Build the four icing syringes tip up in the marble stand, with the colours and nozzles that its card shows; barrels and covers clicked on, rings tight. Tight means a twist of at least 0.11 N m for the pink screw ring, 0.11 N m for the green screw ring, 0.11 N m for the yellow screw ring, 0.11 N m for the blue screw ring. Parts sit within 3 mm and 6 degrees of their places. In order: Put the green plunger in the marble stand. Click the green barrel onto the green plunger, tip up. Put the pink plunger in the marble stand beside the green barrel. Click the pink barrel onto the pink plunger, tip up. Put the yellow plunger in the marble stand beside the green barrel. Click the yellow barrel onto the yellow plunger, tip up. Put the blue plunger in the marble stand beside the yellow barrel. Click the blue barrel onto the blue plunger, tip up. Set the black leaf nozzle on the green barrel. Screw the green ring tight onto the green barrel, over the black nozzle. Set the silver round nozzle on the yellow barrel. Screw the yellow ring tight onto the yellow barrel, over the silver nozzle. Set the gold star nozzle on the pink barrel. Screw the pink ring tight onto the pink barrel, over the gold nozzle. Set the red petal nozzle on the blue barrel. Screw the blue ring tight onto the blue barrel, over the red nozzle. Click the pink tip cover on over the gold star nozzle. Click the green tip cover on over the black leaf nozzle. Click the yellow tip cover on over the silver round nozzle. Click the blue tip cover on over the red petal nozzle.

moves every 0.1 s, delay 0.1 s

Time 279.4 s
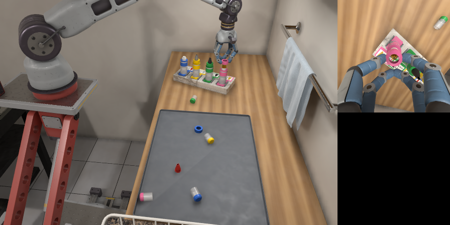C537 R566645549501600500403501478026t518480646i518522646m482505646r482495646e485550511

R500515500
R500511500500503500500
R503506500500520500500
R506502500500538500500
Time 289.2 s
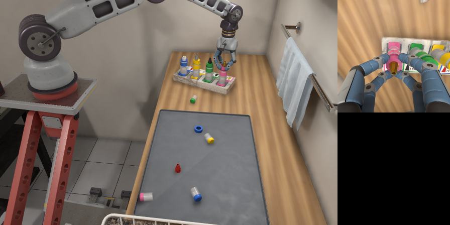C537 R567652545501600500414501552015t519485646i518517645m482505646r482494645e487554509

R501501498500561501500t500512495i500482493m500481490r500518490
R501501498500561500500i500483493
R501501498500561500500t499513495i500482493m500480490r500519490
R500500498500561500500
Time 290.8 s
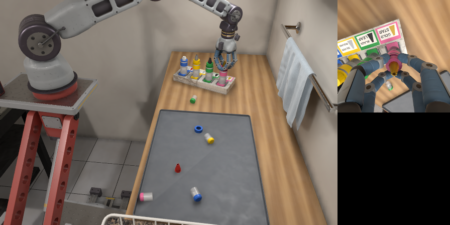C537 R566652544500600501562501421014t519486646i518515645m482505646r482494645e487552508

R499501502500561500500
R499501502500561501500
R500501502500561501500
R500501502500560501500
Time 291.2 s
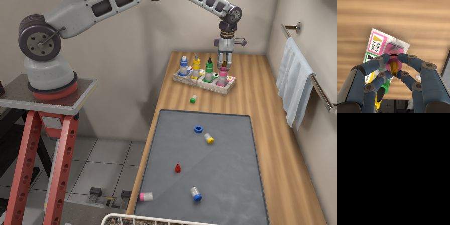C537 R565652544500600500480500402014t519486646i518515645m482505646r482494645e486552509

R501501502500555500500
R501501502499546500500
R500501501499527500500
R500501501500510500500
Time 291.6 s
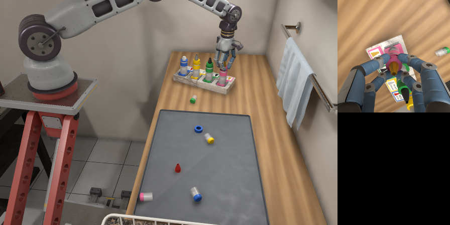C537 R566652545501600500420500440014t519486646i518515645m482505646r482494645e487553509

hold
hold
R499500500t500510496i500487495m500485492r500514493
Rt500503499i500495499m500495498r500505498
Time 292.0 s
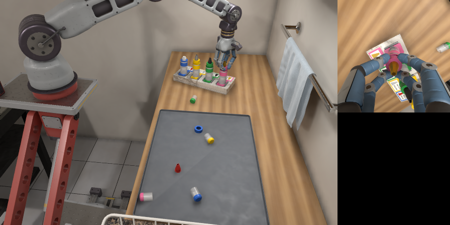C537 R566652545501600500418501443014t519486646i518515645m482505646r482494645e487553509

R500499500t500499500i500501500m500501500r500499500
hold
R500499501m500501500r500499500
R500498500500498500500t500499500i500500499m500502500r500499500
R499498500500483500500t500497500i500502500m500504500r500496500
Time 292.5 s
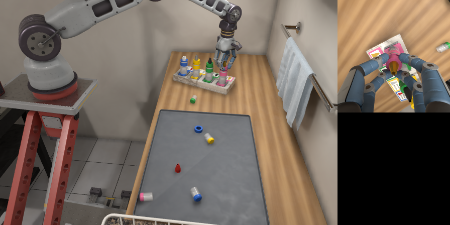C537 R566652545501600500418500442018t519483646i518518646m482506646r482493645e486553509

R498499500500465500500t499493500i500507500m500511500r500489500
R498499499500452500500t499492500i500509501m500515501r500485501
R499500498500447500500i500505501r500489501
R499500497500444500500t500499501i500501501
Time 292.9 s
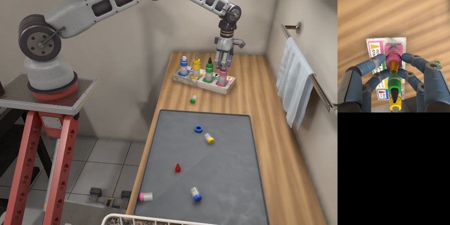C537 R565652545500600500458500409033t518476646i518525646m482517646r482482646e486552509

R499500498500444500500t500502500i500498500m500502500
R500500498501444500500t500504500i500497500
R501500497501445500500i500497500
R501500497500450500500
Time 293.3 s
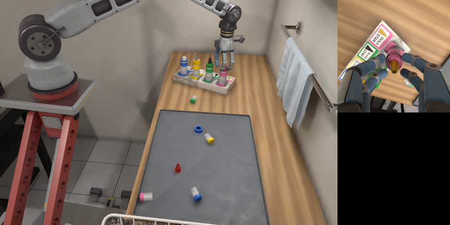C537 R565652544500600501536501407030t518478647i518523647m482521647r482479646e486551509

R501500498500459499500
R501501499500475500500
hold
hold
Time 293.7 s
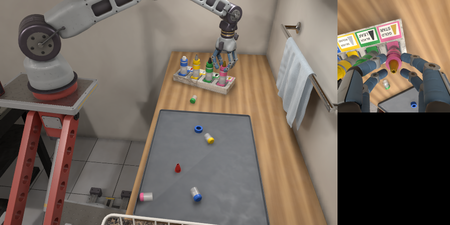C537 R565652543500600500576500435027t518479646i518522647m482521647r482479646e486551508

hold
R500499501500500499500t500501500i500498500m500498500r500501500
R500499502499500499500t500505500i500495500m500495500r500505500
Ri500495500
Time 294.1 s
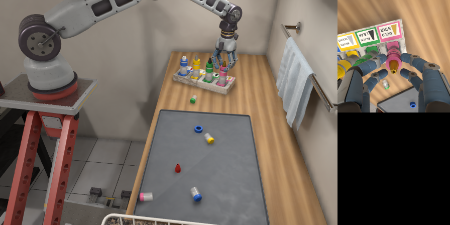C537 R565651543500600500576500435025t518479646i518521647m482520647r482479646e486551508

Rt500505500i500495500m500495500r500505500
Rt500499500i500500499m500495500r500505500
Rt500499500i500500499m500495500r500505500
R500501500m500495500r500505500
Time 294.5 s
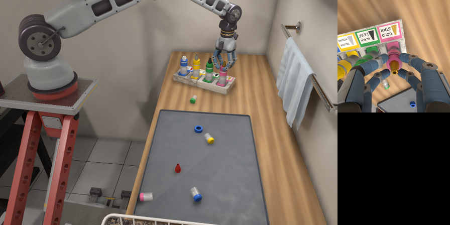C537 R565651544500600499576499435021t518482647i518519647m482514647r482485646e486551509

Rm500495500r500505500
R500501500m500495500r500505500
Rm500495500r500505500
Rm500494500r500505500
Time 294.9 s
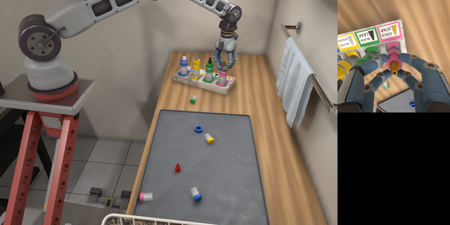C537 R565652544500600499576499435022t518482647i518519646m482509647r482491647e486551509

Rt500503499i500497499m500496498r500503499
Rt500509497i500489496m500489494r500510495
Rt500514495i500481493m500482490r500517490
Rm500483491r500516491
R500500500t500510496i500486495m500486493r500513493
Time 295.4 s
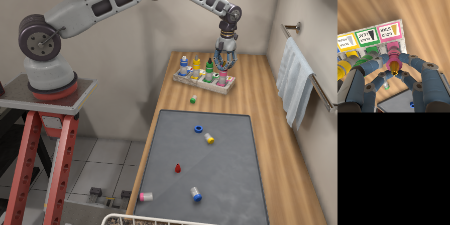C537 R565652544500600499576499435017t518484646i518517646m482506646r482494646e486551509

R500500500500502500500i500486495m500485493r500514493
R500501500500512500500i500487495m500486493r500513494
R499501501500524500500
R499501501500533500500
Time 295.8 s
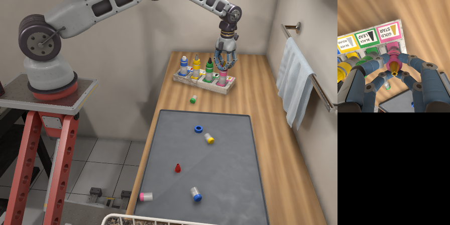C537 R565652544501600499571499430015t519485646i518516645m482506646r482495645e486552509

R499501501500537500500t500510496i500485494m500484492r500515492
R499501501500538501500t500511495i500483493m500482490r500517491
R499501501500538501500t500513494i500481492m500480489r500519490
R499501501500538500500i500482493
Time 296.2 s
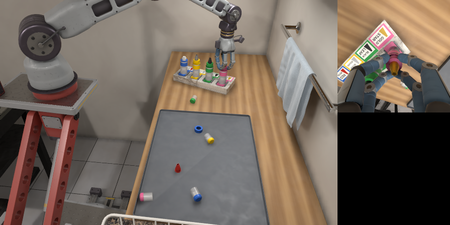C537 R565652544500600500529499404014t519486646i518515645m482504645r482497644e486552509

R499501501500538500500
R500501501500535500500r500515492
R500501501500529501500
R500501500500518501500
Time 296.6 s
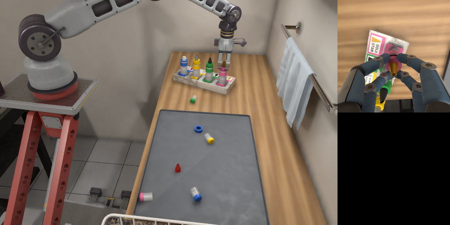C537 R565652544500600500477500403012t519485646i518513645m482506646r482499644e486552509

R500501500t499515494i501485494r500511494
Rt499513495i500485493r500512494
hold
R499502500500501500500t499510496i500489494m500483492r500509495
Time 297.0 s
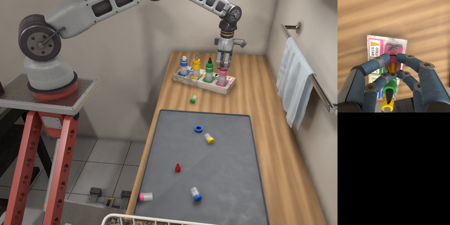C537 R565652544500600500464500407010t519486646i518512645m482507646r482501642e486552509

R499501500500493500500t500503499i500496499m500494498r500503499
R499501500500483501500t500500499i500501500m500499500r500499500
R499501500500481501500t500499500m500500499
R499501500500484501500m500500499
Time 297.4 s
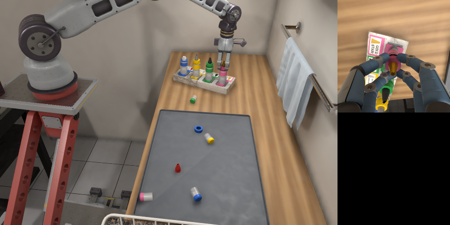C537 R565652544500600500479500402014t520484646i518514646m482509647r482499643e486552509

R500500500500490500500t499499500i500500499m500500499r500500499
Rt499497499i500501499m500501499r500499499
R500500500500499500500t499492500i500506500m500507499r500490501
Rt499491500i500508501m500510500r500481503
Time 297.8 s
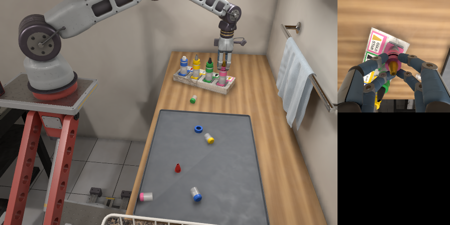C537 R565652544500600499491499400019t519482646i518516645m482511646r482497642e486552509

R500500501i500509501m500509500r500477504
Rt500499501i500504501
R500500500t500502500i500500501m500503500r500495501
Rt500503500i500498500r500502500
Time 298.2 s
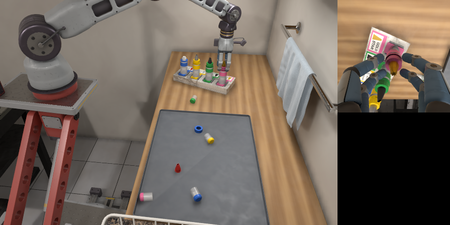C537 R565652545500600499491499400034t519475646i518524646m482521646r482475646e486552509

Rt500503500i500498500r500503500
R500496500t500503499i500495498m500497499r500503499
R500490500t500500501i500501500m500501500r500500501
R499477498i500501500
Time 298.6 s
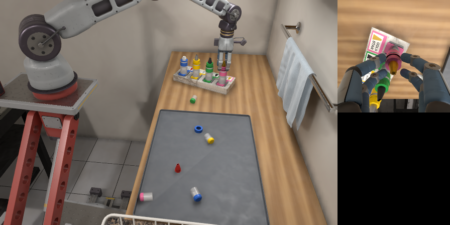C537 R565651544500600499491499400026t519478646i518521646m482521646r482478646e486552509

R497462494t500499501r500499501
R492456482500501500500
R485463466500503500500
R478480452500506500500
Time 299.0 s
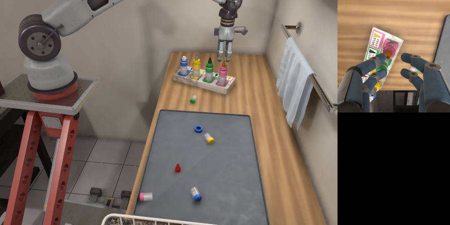C537 R563636539500600500490500401029t519477647i518522646m482522646r482477647e483541506

R474498446500508501500
R474512444500509501500
R474517444500510500500
R474518444499511500500
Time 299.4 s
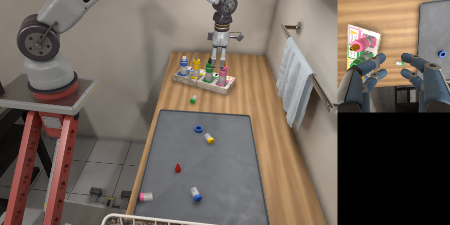C537 R552636517500600500478500402029t519477647i518522646m482522646r482477647e477524495

R474518444499511501500
R474519445500511501500
R474518444500512500500
R474518444499512500500
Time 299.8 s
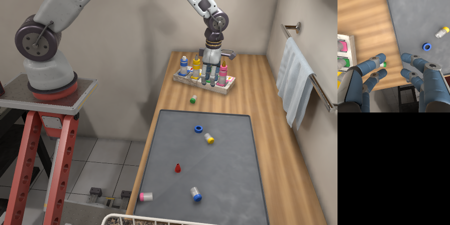C537 R541644494500600500463500407029t519477647i518522646m482522646r482477647e475517483

R474518444499512500500
R474519445500513500500
R474519445500513500500
R474518444499512500500
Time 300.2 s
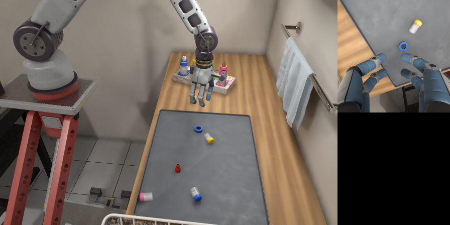C537 R530652470500600501446501416029t519477647i518522646m482522646r482477647e474515471

R474518444499512500500
R474518444500512500500
R474519445500511501500
R474519445499510501500
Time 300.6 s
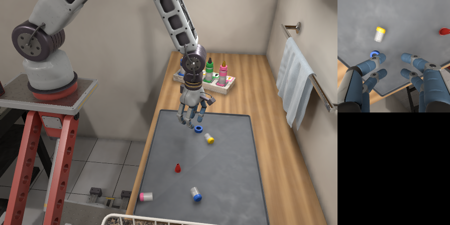C537 R520660447500600501433501426029t519477647i518522646m482522646r482477647e473515456

R473519445499510500500
R475517446500509500500
R477516451500507500500
R482513461499505500500
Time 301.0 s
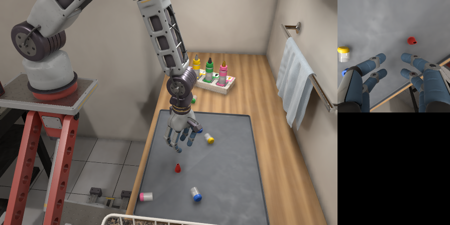C537 R509667424500600501423500436029t519477647i518522646m482522646r482477647e472519440

R487508475499503500500
R494505487499502500500
R498502495
R500500499
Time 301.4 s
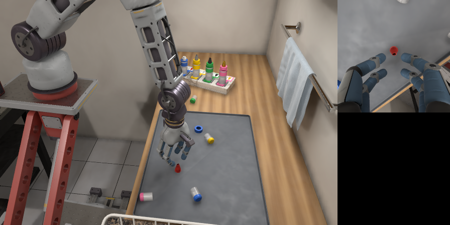C537 R505671415500600500421500439029t519477647i518522646m482522646r482477647e470522431

hold
hold
R500510500
R500520500
R500524500
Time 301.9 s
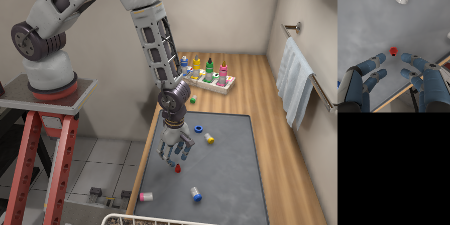C537 R505672415500600500421500439029t519477647i518522646m482522646r482477647e471523431

R500521501
R500513500
R500505500
hold
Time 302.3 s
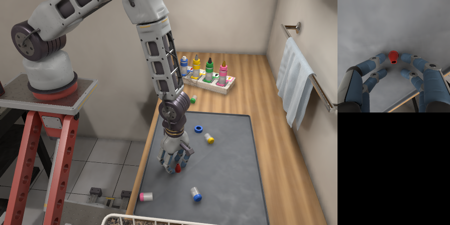C537 R505680415500600500421500439029t519477647i518522646m482522646r482477647e475529429

hold
Rt500505500i500497501m500497501r500504500
Rt500506500i500496501m500496501r500506500
Rt500506500i500495500m500495500
Rt500506500i500494500m500494500r500506500
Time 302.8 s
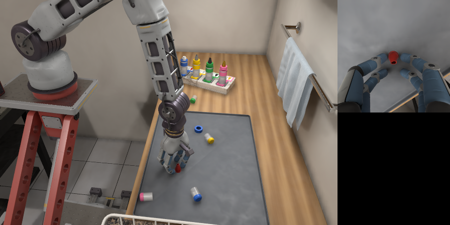C537 R505680415500600500421500439024t519481647i518521647m482520647r482480647e475529429

Rt500506500i500494500m500494500r500506500
Rt500504500i500497500m500494500r500506500
Rt500500499i500499499m500494499r500506499
Rm500494500r500506500
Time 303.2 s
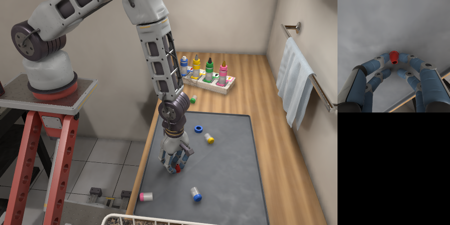C537 R505680415500600500421500439016t519486648i518517648m482514647r482487647e475529429

Ri500499499m500495500r500506500
Rm500495500r500505500
Rt500502499i500498499m500498499r500502499
Rt500506498i500491497m500493496r500507496
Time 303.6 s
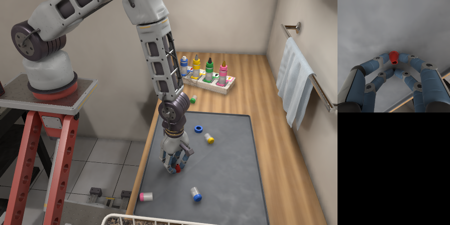C537 R505680415500600500421500439017t519484647i518518647m482508647r482493647e475529429

Rt500510496i500485494m500487493r500513493
Rt500512495i500482493m500485492r500515492
hold
Ri500484494
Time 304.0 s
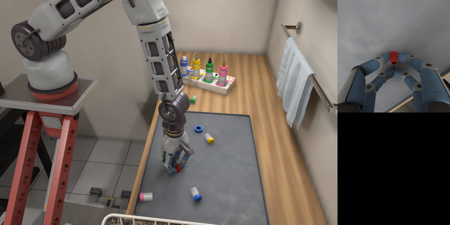C537 R505680415500600500421500439014t519486646i518516646m482506645r482495645e475529429

R500499501
R501495505
R501491511500499500500
R502487527500496500500
R503484542500493500500
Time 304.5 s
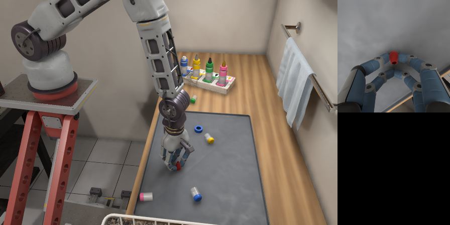C537 R505678417500600500421500439014t519486646i518516646m482506645r482495645e475528430

R504484555500490500500
R504485559501489500500
R505486562501488500500
R505485562500487500500
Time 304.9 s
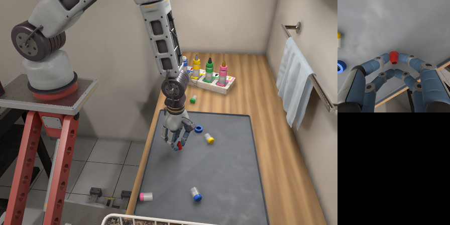C537 R506672438500600500429500429014t519486646i518516646m482506645r482495645e475521446

R505485563500486500500
R504486562501485501500
R504486562501484501500
R505486562500484500500
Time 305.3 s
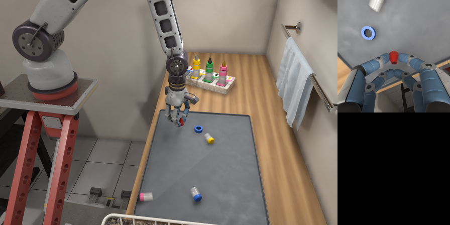C537 R508666464500600500445500417014t519486646i518516646m482506645r482495645e474515465

R505486563500484500500
R505486562501484500500
R504486562501484500500
R504486562501484500500
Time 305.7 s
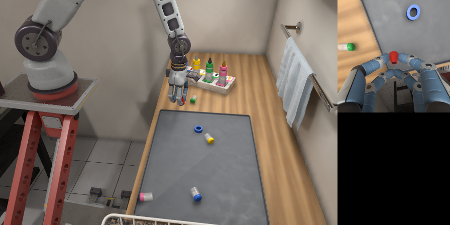C537 R510660490500600499466499406014t519486646i518516646m482506645r482495645e470512482

R505486562501484500500
R505486562501484500500
R504486562501484500500
R504486562500485500500
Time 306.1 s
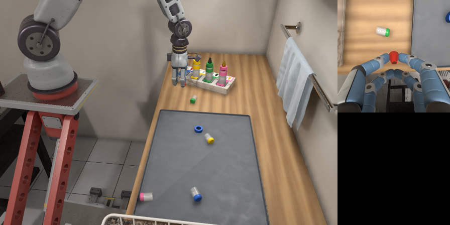C537 R511654516500600500489500401014t519486646i518516646m482506645r482495645e465512497

R504486562500486500500
R505486562501486500500
R505486562501487500500
R504487561501488500500
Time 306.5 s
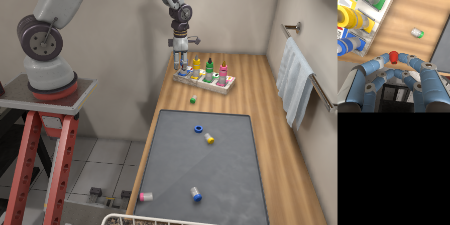C537 R513648542500600499510499401014t519486646i518516646m482506645r482495645e461514510

R503491557500490500500
R503496549500493500500
R503501534501496500500
R502504518501498500500
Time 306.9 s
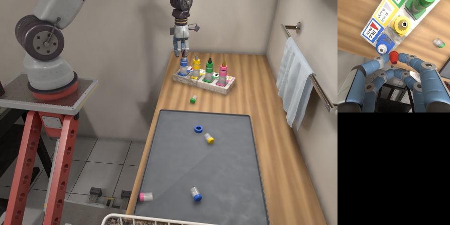C537 R514644565500600499524499403014t519486646i518516646m482506645r482495645e459520521

R501504507
hold
hold
hold
